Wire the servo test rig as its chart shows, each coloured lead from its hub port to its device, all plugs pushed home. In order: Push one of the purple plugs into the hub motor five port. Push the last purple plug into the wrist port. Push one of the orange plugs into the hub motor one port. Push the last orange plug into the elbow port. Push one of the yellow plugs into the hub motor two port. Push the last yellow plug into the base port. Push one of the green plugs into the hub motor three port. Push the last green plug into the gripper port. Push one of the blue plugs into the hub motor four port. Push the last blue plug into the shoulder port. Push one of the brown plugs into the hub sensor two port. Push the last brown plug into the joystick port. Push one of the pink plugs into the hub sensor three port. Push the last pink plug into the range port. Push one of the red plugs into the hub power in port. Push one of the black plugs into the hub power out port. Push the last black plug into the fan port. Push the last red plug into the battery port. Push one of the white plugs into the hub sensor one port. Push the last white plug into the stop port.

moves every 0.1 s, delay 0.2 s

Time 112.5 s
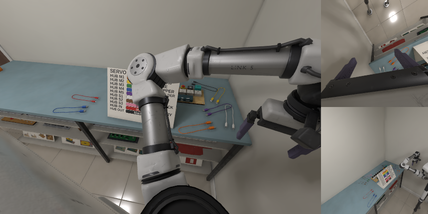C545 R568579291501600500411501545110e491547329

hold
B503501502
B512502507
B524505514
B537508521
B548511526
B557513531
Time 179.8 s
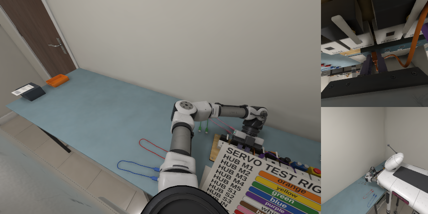C545 R593650309469571436589499455022e523595333

R500499501
R501497502
R502491505
R504484508e503487501
R506476512501500499500e506473502
R509469516504500498500e507465502
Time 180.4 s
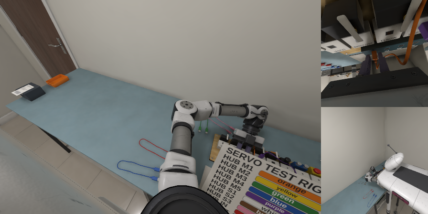C545 R593648310469571437589499455022e524594333

R513466520508501496504e508465501
R517466524514502493500
R522469528520504489500
R526472533526505485500e500463498
R530479535530506482500e498466498
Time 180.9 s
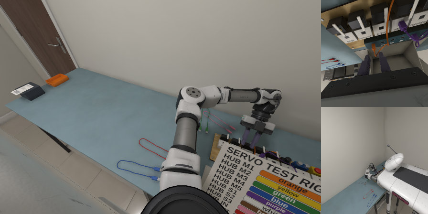C545 R599631320473581448588499453026e527578334

R533483537531508480500e494468497
R534489536530510479500e493477498
R535492535529512479500e491485499
R533494530526513480500e490490500
R530497525522513482500
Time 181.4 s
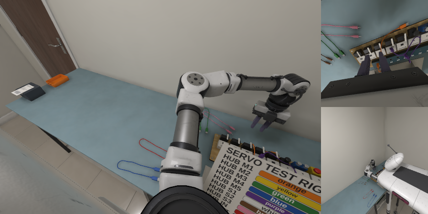C545 R615623337500600496581497441026e526563333

R523498519517510486500
R515499513511506491500
R508500507507503494500
R504501503
R501501501501501499500
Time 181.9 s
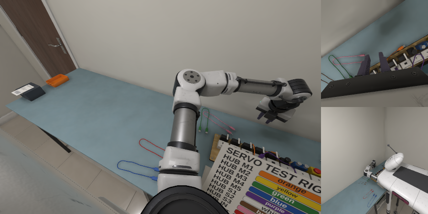C545 R627621347525594523569499428026e523561333

hold
hold
hold
R501501501501500499500
R503501501
R507502503503501497500e501497499
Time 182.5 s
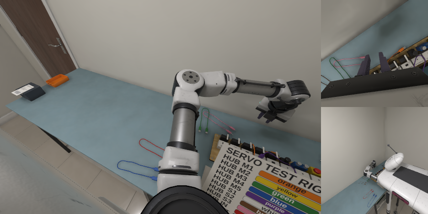C545 R628621348527593525568499427026e522562333

R512502504505502494500e501495499
R517503505507503492500e502493498
R521503505508504490500e503493498
R525504504510507488500e505491497
R528503501510509486500e504490497
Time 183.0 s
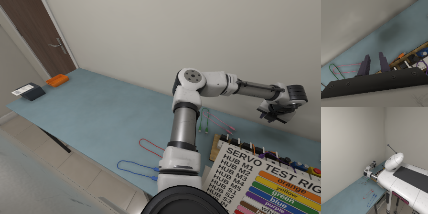C545 R633623350536588531566499425026e523560333

R529504495509512485500e504491497
R529504489508515485500e503491497
R528503482507519485500e504489496
R530497476507523484500e506488495
R533487470506526483500e508489495
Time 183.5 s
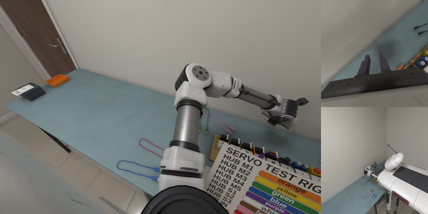C545 R647625347562571534550497414026e525556331

R534480464505529484500e510489494
R528481458504531487500e511490494
R518488452503533491500
R505497450503533497500e510491494
R494506452502532502500e510490493
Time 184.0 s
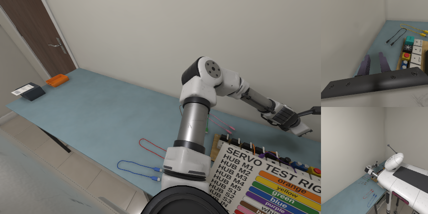C545 R662618330587550503504498400026e529550328

R484516460502530508500e511493494
R478525477501524512500e511497495
R476534502500516516500e513502496
R476539521499508518500e514506497
R476538529499503518500e514509499
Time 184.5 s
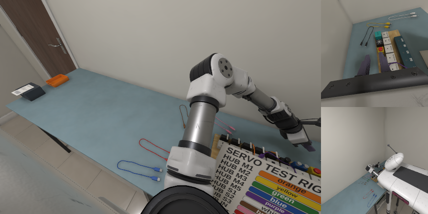C545 R656625312573558464457498410026e534546325

R478532527499501516500
R481523522500500512500
R487515515500500508500
R493508508500500505500
hold
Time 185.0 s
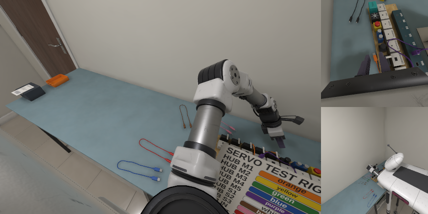C545 R645641324554574460454486412026e540550324

hold
hold
R501508499499499500495e498509504
R502517499497499501500e498522508
R503525498494499501500e499533510
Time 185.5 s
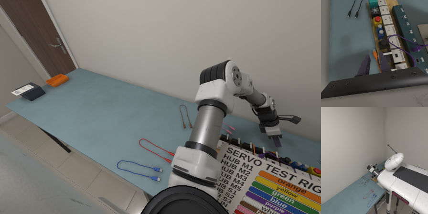C545 R644642325552576460455484412026e541550324

R505527496493499501500e501537509
R506526494494499500500e502535507
R506522494496499500500e502530505
R505516495498500500500e503520502
R504511496
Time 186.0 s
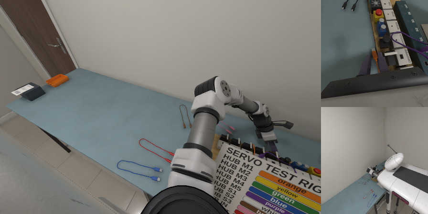C545 R647654323551572453456475413021e542564328

R503507497
R502505499
hold
R502501502501500500500
R503501505503500499500
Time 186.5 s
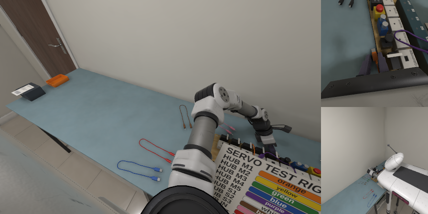C545 R648658322551572453456474414021e543571328

R504502507504500498500
R505502509505502495500
R506502510506505492500
R507502512506508490500
R507501512505510489500
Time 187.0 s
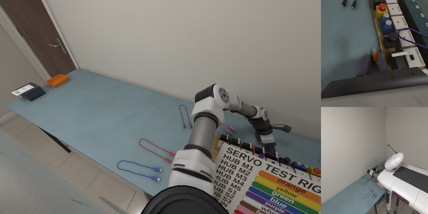C545 R650659325554572456454481413021e543572328

R506501511502510490500
R504500510500509491500
R503500506499506493500
R502500503
hold
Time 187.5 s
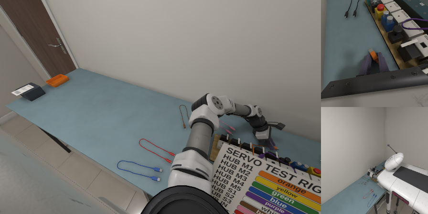C545 R653659330558564450439494421021e543582329

R500500501500500500500
R500500500
hold
hold
R501500500500494500500
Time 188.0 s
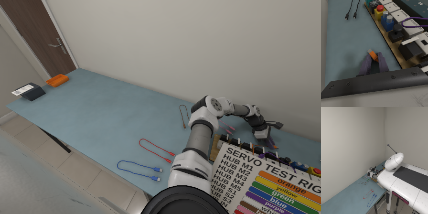C545 R653659331559563449438495422021e543585329

R501500500499488501500
R500500500499486501500
R501500500499487501500
R500500501500492500500
R500500500
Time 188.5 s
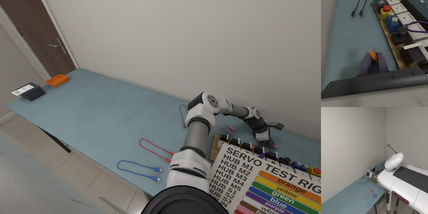C545 R653659330565563458450494414021e539582330

hold
R500500500500500500479
hold
R500500500
hold
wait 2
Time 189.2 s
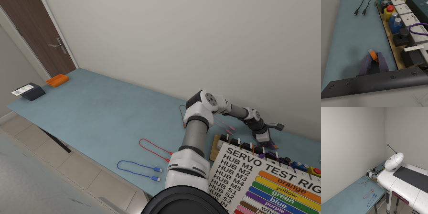C545 R653659331567563461454494411018e537581331

hold
hold
R500500500500500500510
R500500500500500500505
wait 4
R501500500
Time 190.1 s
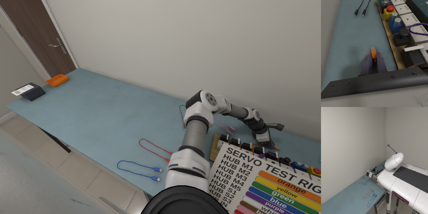C545 R653659331567563461454494411018e537581331

R503500499
R504501498
R504501498
R503501499
hold
